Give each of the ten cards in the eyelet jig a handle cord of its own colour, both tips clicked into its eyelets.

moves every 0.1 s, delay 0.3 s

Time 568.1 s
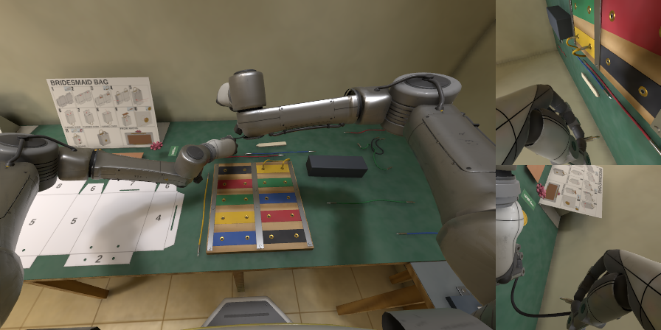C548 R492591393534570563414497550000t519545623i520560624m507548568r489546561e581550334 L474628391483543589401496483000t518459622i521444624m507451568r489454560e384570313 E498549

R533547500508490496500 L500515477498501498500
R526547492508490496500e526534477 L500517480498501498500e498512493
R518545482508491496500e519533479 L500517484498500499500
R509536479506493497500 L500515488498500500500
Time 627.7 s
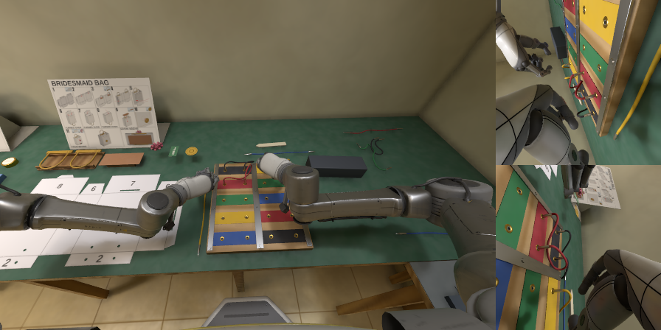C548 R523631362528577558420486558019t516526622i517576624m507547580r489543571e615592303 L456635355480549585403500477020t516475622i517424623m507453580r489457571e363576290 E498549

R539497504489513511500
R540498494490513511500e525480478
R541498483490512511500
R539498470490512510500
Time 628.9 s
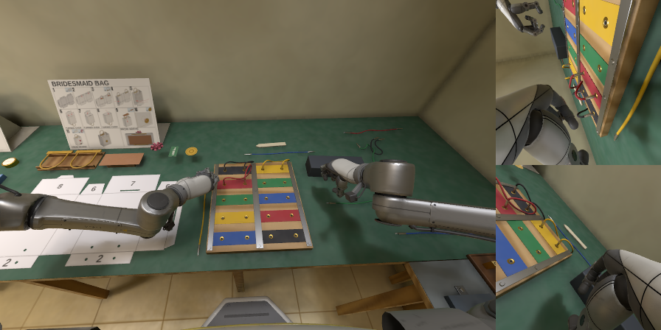C548 R570634344503600509466492594020t516526622i517576624m507547580r489543571e648566265 L456635356480549585403500477020t516475622i517424623m507453580r489457571e363576291 E498549

hold
hold
hold
R500499499
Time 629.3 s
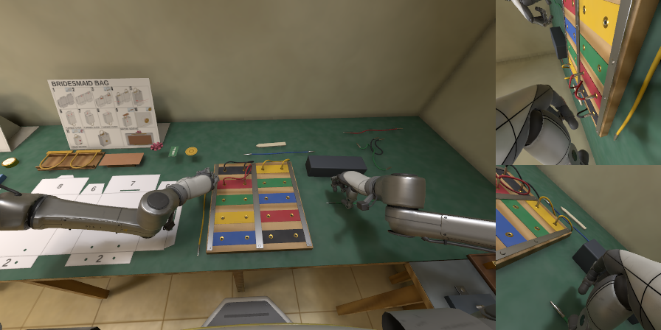C548 R578644340499600504472496596020t516526622i517576624m507547580r489543571e649565259 L456635356480549585403500477020t516475622i517424623m507453580r489457571e363576291 E498549

R500500499t500502500i500498500
R499506499t501505500i501495500
R497512499499501500500t501505500
R497516499t501505500i501495500
R497517499500501500500t501505500i500495500
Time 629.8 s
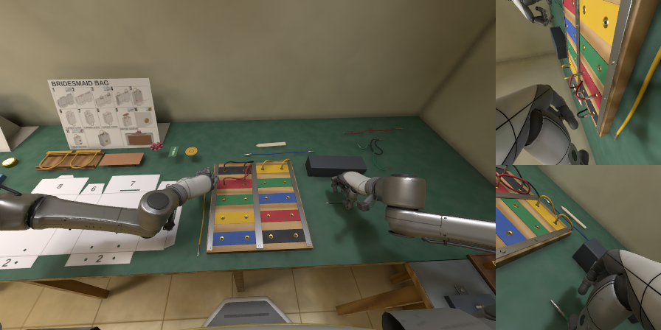C548 R578644340499600504472496596018t516527622i517575624m507547580r489543571e649565259 L456635356480549585403500477020t516475622i517424623m507453580r489457571e363576291 E498549

R499516499t501505500i500495500
R499513499t501505500i500495500
R499509499t501505500i501495500
R499506499t501505500i501495500
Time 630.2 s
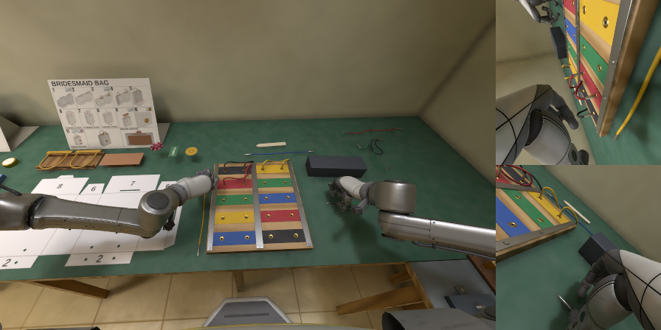C548 R577651340499600503473497596008t517533622i518568624m507547580r489543571e648571259 L456635356480549585403500477020t516475622i517424623m507453580r489457571e363576291 E498549

Rt501505500i501495500
R500502498t501505500i500496500
Rt501504500i500496500
Rt499500500i499500500
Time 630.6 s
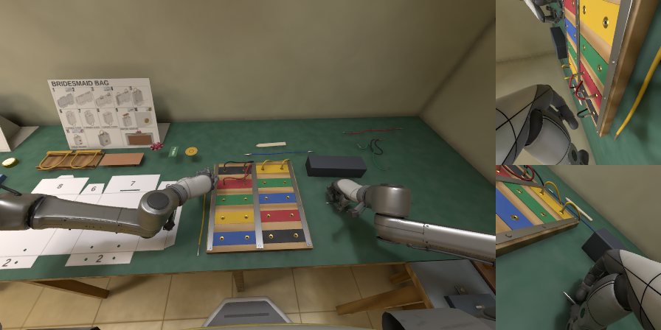C548 R577655340499600504473496596000t518539622i519563623m507547580r489543571e647575259 L456635356480549585403500477020t516475622i517424623m507453580r489457571e363576291 E498549

Rt500503499i500497499m500500499r500500499
Rt500504498i501496498m500500497r500501497
Rt500504499m500500496r500500497
Rt500504499r500500497
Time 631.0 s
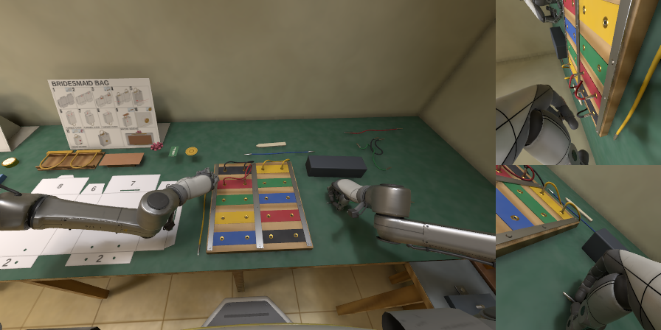C548 R577655340499600504473496596000t518542622i519560623m507547580r489543571e647575259 L456635356480549585403500477020t516475622i517424623m507453580r489457571e363576291 E498549

Rt500504499m500500497r500501497
hold
hold
hold
